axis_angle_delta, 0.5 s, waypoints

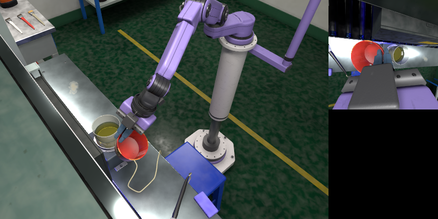R 694 119 249, 48 -24 -84, 23 -89 39, 7. Camera 884 541 893, -42 -49 -76, -76 64 0

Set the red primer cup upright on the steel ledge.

position: 1.0 10.4 -13.7; rotation: 0.91 0.30 0.27 27.8; gripper: 0.1
